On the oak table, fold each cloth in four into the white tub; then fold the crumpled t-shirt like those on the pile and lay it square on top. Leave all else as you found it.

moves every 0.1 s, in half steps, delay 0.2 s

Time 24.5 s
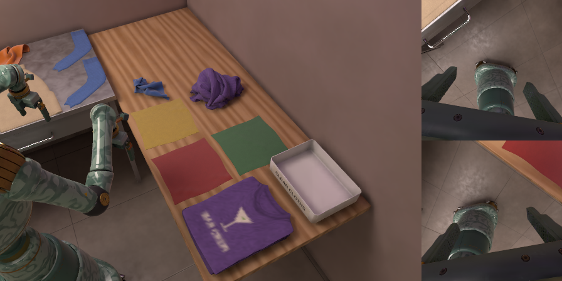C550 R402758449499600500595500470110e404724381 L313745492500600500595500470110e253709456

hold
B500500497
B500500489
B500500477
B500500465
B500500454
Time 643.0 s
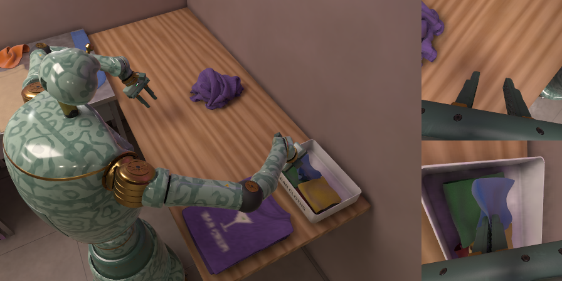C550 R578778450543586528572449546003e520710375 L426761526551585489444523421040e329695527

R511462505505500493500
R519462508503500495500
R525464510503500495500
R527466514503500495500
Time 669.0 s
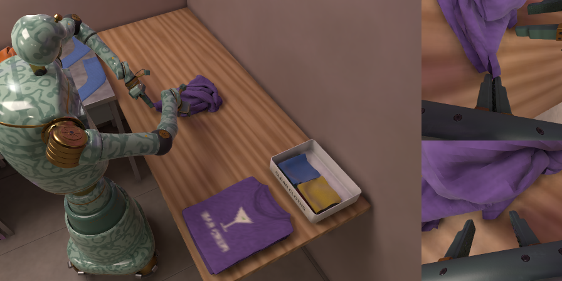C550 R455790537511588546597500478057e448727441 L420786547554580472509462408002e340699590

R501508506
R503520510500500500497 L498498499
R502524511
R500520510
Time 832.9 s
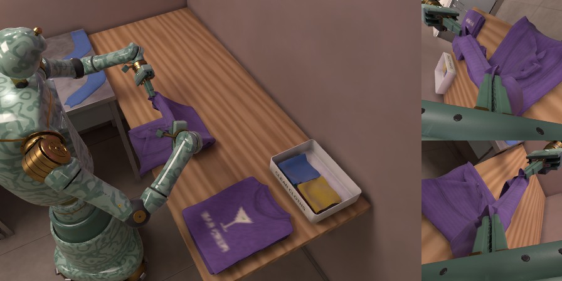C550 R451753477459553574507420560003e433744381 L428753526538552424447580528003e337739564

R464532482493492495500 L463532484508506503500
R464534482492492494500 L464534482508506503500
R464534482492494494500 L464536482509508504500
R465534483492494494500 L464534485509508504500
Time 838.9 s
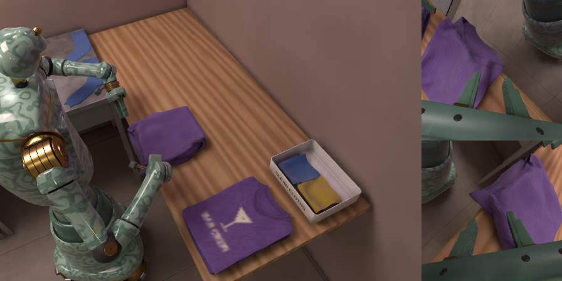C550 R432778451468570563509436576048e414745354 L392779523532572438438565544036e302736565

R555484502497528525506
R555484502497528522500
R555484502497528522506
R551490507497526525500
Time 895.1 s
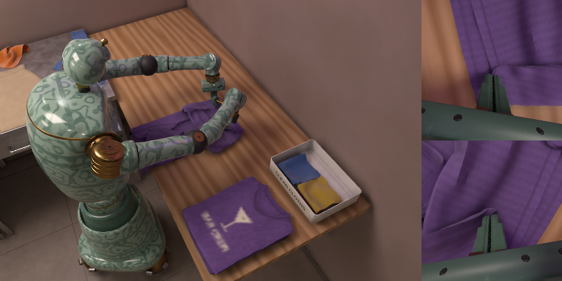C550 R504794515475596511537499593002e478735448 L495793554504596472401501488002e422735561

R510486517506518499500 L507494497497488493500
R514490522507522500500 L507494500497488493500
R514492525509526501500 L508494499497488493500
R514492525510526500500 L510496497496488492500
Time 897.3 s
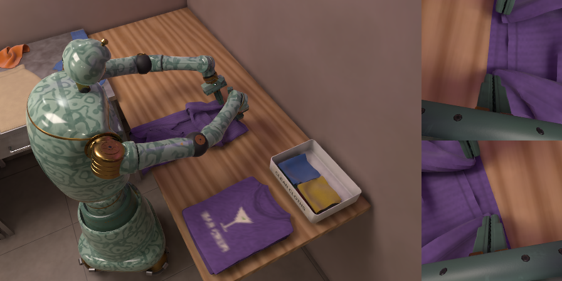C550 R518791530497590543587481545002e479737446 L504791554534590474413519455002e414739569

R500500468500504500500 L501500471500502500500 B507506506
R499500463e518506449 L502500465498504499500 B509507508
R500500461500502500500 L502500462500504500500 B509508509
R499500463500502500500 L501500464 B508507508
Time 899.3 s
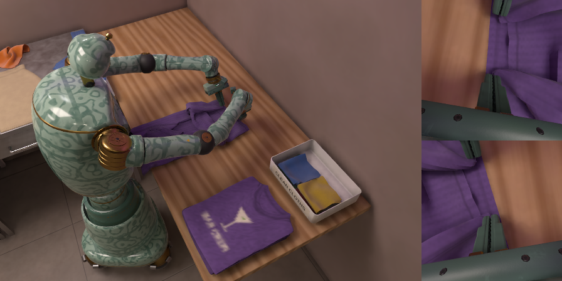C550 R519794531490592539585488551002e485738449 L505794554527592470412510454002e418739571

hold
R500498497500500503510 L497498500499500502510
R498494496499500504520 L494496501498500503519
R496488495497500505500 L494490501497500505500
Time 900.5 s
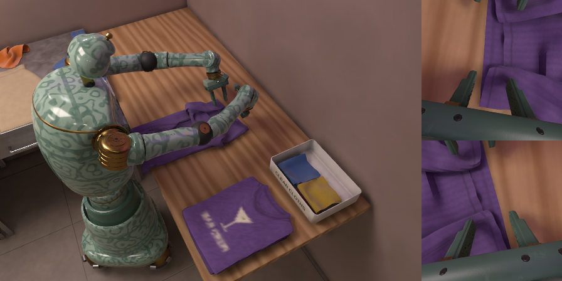C550 R519790530480592534584499553056e483733456 L503790555519592466411501454050e420736570

hold
R500500500499500502497 L500500500500500500495
R501506498499502502500 L503506500499502502500
R501510498500504500496 L506510499499506504490
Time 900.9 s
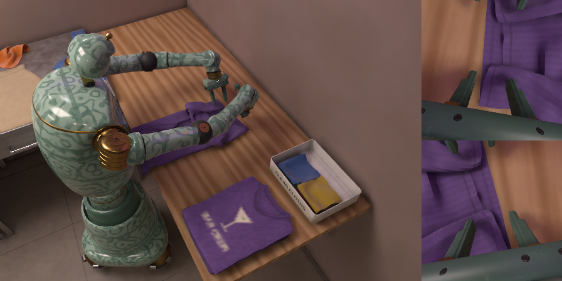C550 R519790529479592533584500554056e483733456 L502790555518592465411500454050e420736569

R502514497501506498500 L507512500499508504500
R503514495500508500500 L506510499499506502500
R502512497 L501510498499504502500
R500508500 L501510498
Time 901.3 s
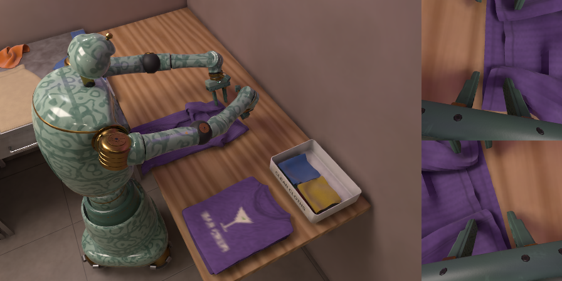C550 R520792529480592534586500551050e483733457 L504792555514592463410497457040e424734564

R500508500 L501508498
R500508497 L500506500
R498504499 L500504500
hold
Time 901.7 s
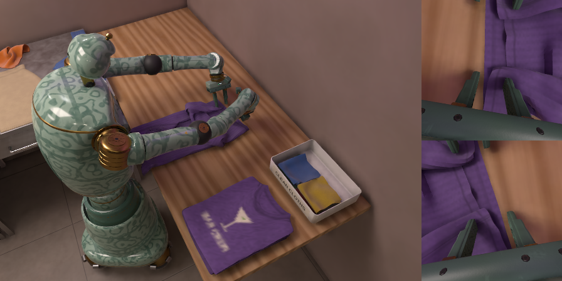C550 R520795529480592534587501549050e482734457 L504795555513592463409496459040e427733560

hold
hold
R500502500 L498502499
hold
R498502499 L500502500
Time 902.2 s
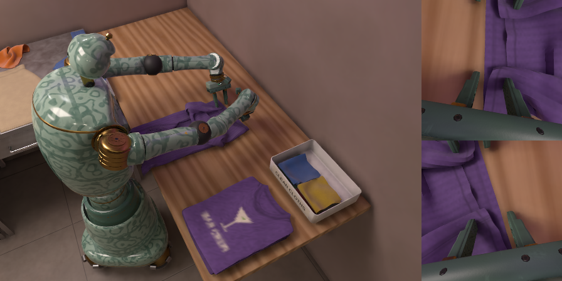C550 R520795529480592534587501549050e482734457 L504795555513592463409496459040e427733559

L500502500
hold
R500502500
hold
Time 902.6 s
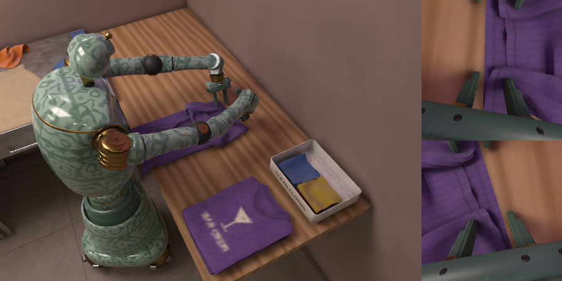C550 R520795529480592534587500549050e482734457 L504795555513592463409496459040e427733559

hold
hold
R500504500
hold
hold
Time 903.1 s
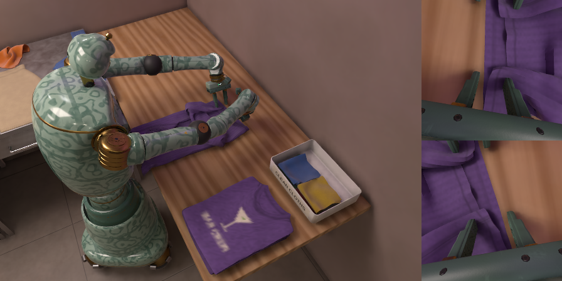C550 R520795529480592534587501549050e482734458 L504795555513592463409496459040e427733559

R500504500498500499494 L500502500500500500496
R500504500498500503500 L498502499
R495504497496500509500e469468561
R492504497
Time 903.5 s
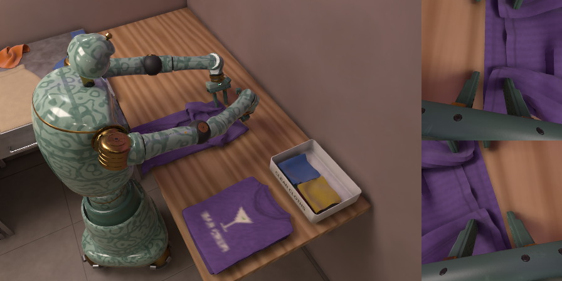C550 R520795529480592534587501549044e482734458 L504795555513592463409496459036e427733559

R492504497496500502500e486488527
R500504497
hold
hold
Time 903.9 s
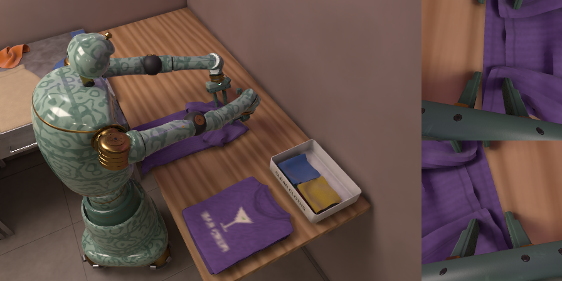C550 R519795528476592532587506549044e478730466 L504795554513592463409496459035e427733559

hold
R498502499500500500494e506512487 L498502499501500498496
R497502498500500500490e510520478 L497502498501500498493
Re510522478
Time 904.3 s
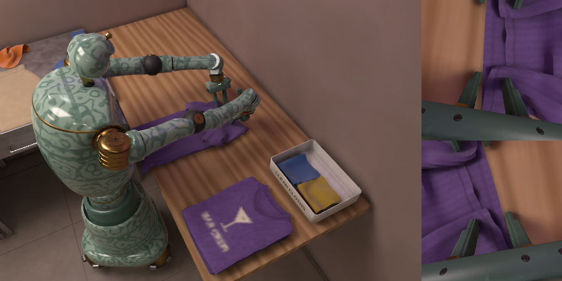C550 R519795528476592531587506549044e477729467 L504795554513592463409496459035e427733559

R497504498500500500494 L498504499500498500494
L497504498
R497504498500500500496 L497504498500500500497
hold
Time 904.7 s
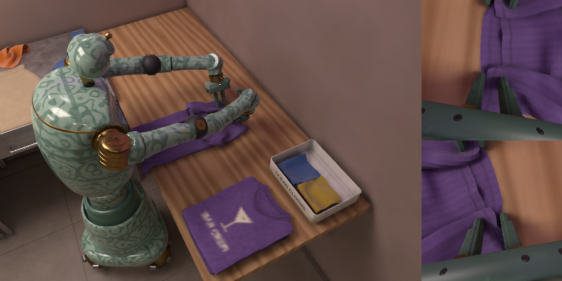C550 R519795528476592531587506549028e479733463 L503795554514592463409497458022e425735561

R497504498500500500495 L498504499500500500496
R494504498 L496504499
R494504498501500498495 L496504499500500500496
hold
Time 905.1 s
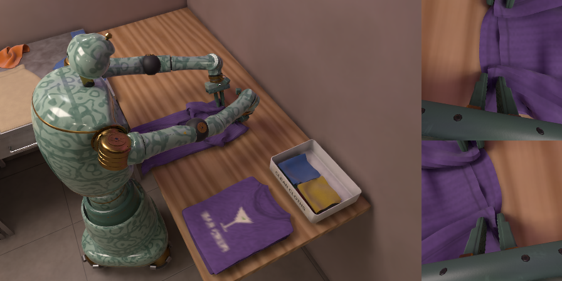C550 R518795528476592531587506549019e480734461 L503795554514592463409497458016e425735562

R497504498500500500495 L498504499500500500497
R497504498 L496504499
R497504498500500500497 L496504499500500500497
R495504497
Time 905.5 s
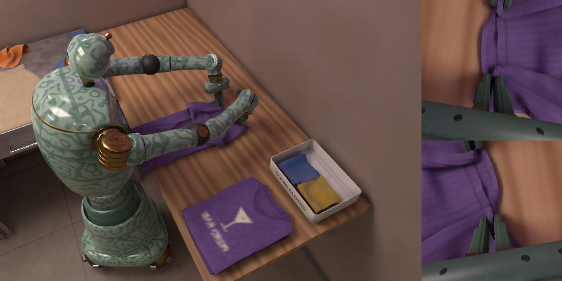C550 R517795527476592532587506549010e481737458 L502795554514592463409497458007e424736563

R495504497 L497504498
R495504497
R495504497 L496504499
R497504498499498502490
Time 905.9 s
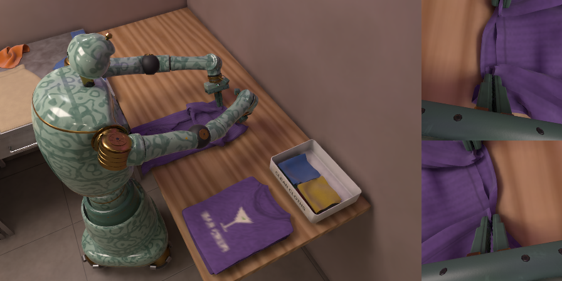C550 R517795527476592532587505549006e481738456 L502795553514592463409497458003e423736565

hold
hold
hold
hold
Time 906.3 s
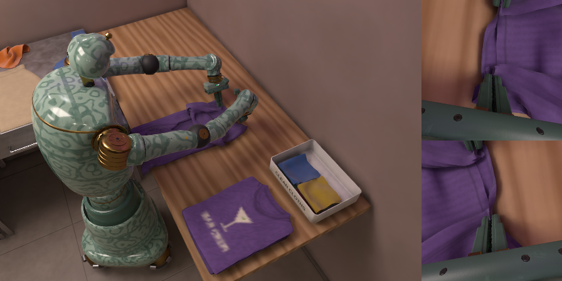C550 R516795527475592532587506550004e481738456 L502795553514592463409497458003e423737565

hold
R500498497502502494500 L500498500502498497500
R500490497507504490500 L497492500502494494500
R500484497508506489500 L497486500503492492500
R497482498508506489500 L497482500502492490500
R496474499508502489500 L497474498504496488500
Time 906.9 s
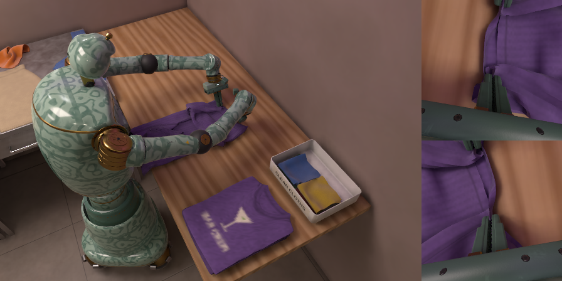C550 R516794527480592534588501548003e483741452 L502794553517592464410500456003e421738568

R497468498508500489500 L497468498505500486500
R497462498509500487500e512498465 L497464498506500487500
R497464498508500486500 L497464498506500487500
R497464498508500486500 L497464498508500486500
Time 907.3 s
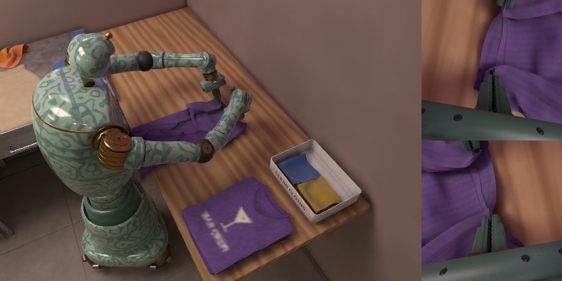C550 R516788526489591540588491546003e485744444 L501788553527591468412510454003e415739574

R497462498508500486500 L497464498508500486500
R493456495505500489500 L493456495505500489500
R489448495505500493500 L490448493503500492500
R489444495503500495500 L490446493502500494500
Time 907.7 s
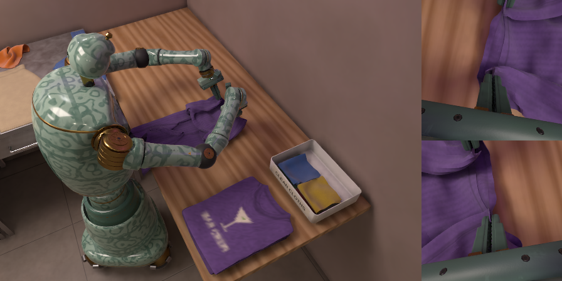C550 R515782526497590544587480545003e487743437 L501782553535590473413520454003e411738579

R489444495503500495500 L489444495502500494500
R489444492503500495500 L490444493503502495500
R486444492503498495500 L489446492502502497500
R481446489 L482446487501500498500
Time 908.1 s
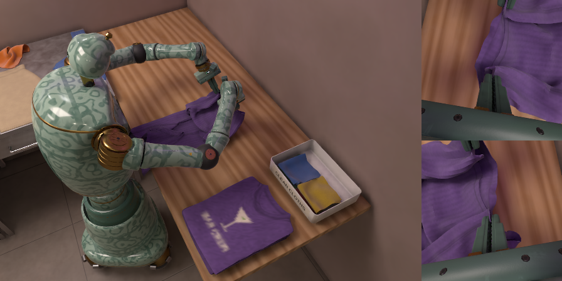C550 R513771525501589547586475544003e489740434 L499771552540588475415525455003e408734583

R476450486501500498500 L474450484
R471452485 L471452485
R470452484 L471454485
R471454485 L473454483
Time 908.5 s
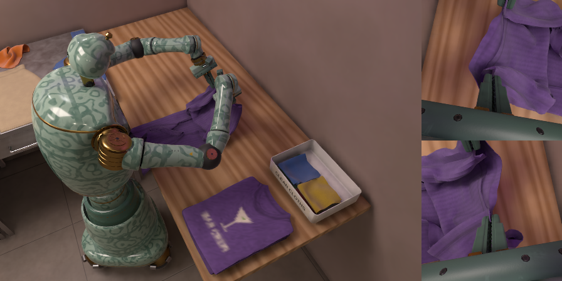C550 R509758522504588548585472544003e491735430 L495758549541588476415527455003e407729586

R474456484 L474456484
R482470490 L482470487
hold
R500500500
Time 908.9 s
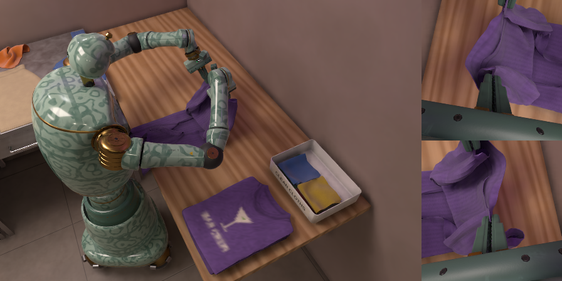C550 R503749519504588548585472544003e492730427 L490749546541588476415528455003e405724589

hold
hold
hold
hold
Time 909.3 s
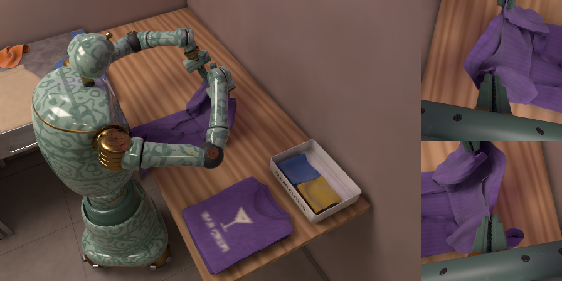C550 R503749519503588548585473544003e493729427 L489749546541588476415527455003e405723589

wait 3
R486480492500500500500 L485480494
R474460484499500502500 L471460489499500502500
R468448480498500503500 L464448489498500503500
R467452481497500505500 L465452488497500505500
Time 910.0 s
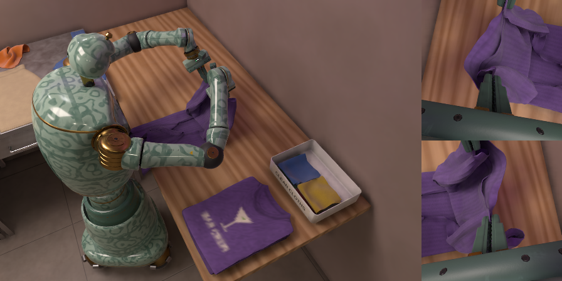C550 R503748519503588548585473544003e493728427 L488748546541588476415527455003e404722589

R470462484 L468462487
R471470482498500503500 L469470488499500504500
R471472482499498504500 L469474485499500504500
R470472484499498504500 L470474487498500503500
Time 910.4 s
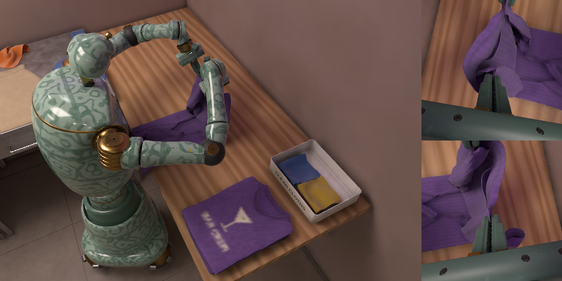C550 R496738515501589546586475545003e494721424 L481738543539588474414525455003e402716592

R471472485 L469474488498502503500
R473476486499500502500 L471476489
R482484490499500502500 L481484492499500502500
hold
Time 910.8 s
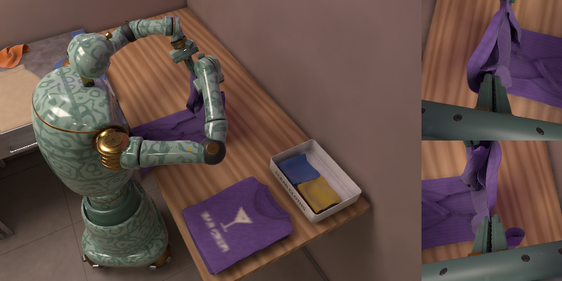C550 R490732511499589546586478545003e495716422 L475733541537589473414522455003e400711593

hold
hold
hold
hold
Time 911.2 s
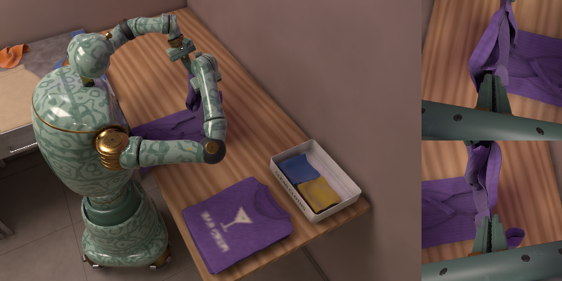C550 R488731510498589545587479545003e495715421 L473731540536589473414521454003e399710594

hold
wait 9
R493488495501506498500 L491488496501498498500
R487476491503510500500 L486476492501494498500
R482470487504512498500 L482470490500492497500
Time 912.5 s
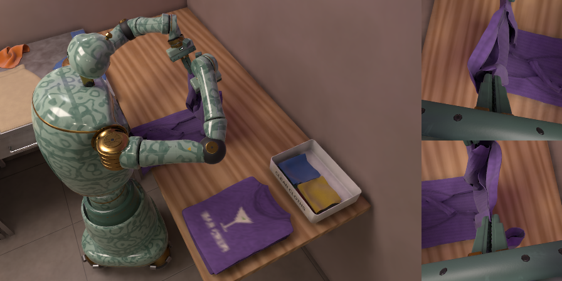C550 R488731510498589545587479545003e495715421 L473731540536589473413521454003e399710594

R483470486506512499500 L482470490500492497500
R485472487506512499500 L482472490501492496500
R485472490503512500500 L484474491501492496500
R490482493 L489482495
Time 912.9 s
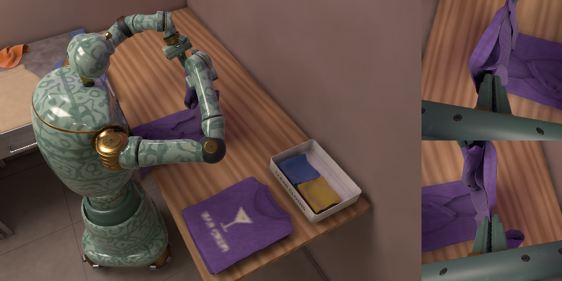C550 R485726508503588547590477538003e495710419 L470725538539589475416523450003e397706594

R495492497
hold
hold
hold
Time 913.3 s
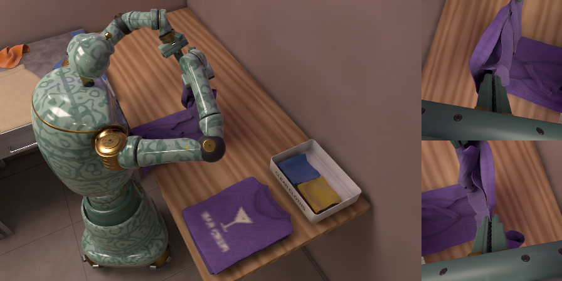C550 R484722506506588548592476533003e494707417 L468722537542588476419524447003e396703595

R499498502
R500498503 L502498501 B498500500
R505498503 L505498503 B497500500
R508498503 L507498505 B495500500
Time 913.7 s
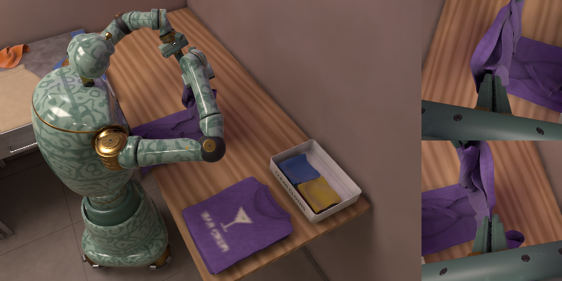C550 R484722506506588548591476533003e494707417 L468722537541588476418524447003e396703595

R511498505503502500500 L510500507 B493500500
R513498509 L513500506 B492500499
R513498509501500498500e501510513 L514498508 B491500499
R518500510 L518498510 B489500499
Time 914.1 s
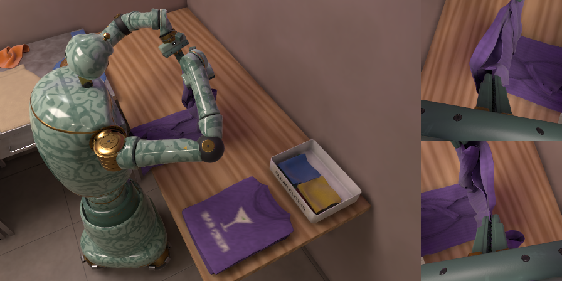C550 R484722507506587548592476532003e493707417 L468722537541588476418524448003e395703593

R521500512 L520498514 B487500499
R521498512 L520498514 B486500499
R522498513 L522498513 B486500499
R526498516 L524498514 B485500499
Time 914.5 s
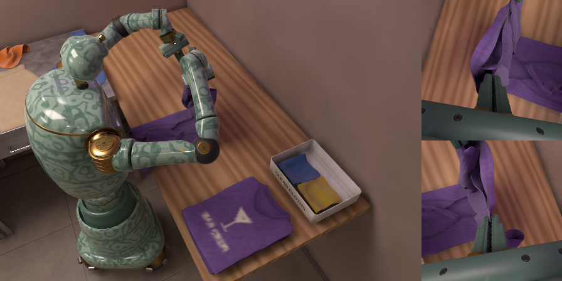C550 R484722507506587549592476532003e489709417 L468722537541588476418524448003e393704590

R527498517500500500500 L527498517 B484500499
R526498516 L526498516 B483500499
R527498517 L527498517501498498500 B483499499
R527498517 L527498517 B483499499
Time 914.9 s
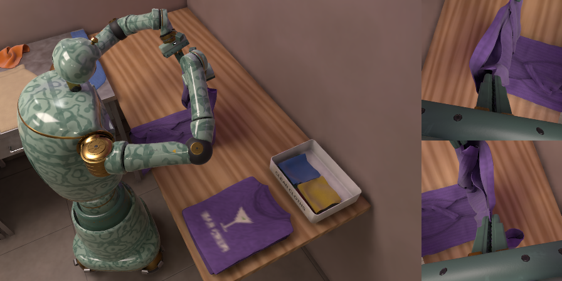C550 R484722507506587548592476532003e483709417 L468722537541588476418524448003e390704586

R527498517 L527498517 B483500499
R526498518 L526498518 B483500499
R526498518 L526498518498498499500 B483500499
R527498514501500498500 L526498516 B484500499
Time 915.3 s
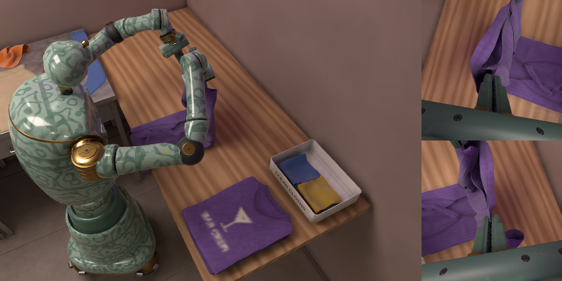C550 R484722506506587548592476532003e476710417 L468722537541588476418524448003e388705580

R525498513 L524498514 B485500499
R523498516 L524498514 B485500499
R521498515 L522500513 B486500500
R519498511 L518498513 B488500500
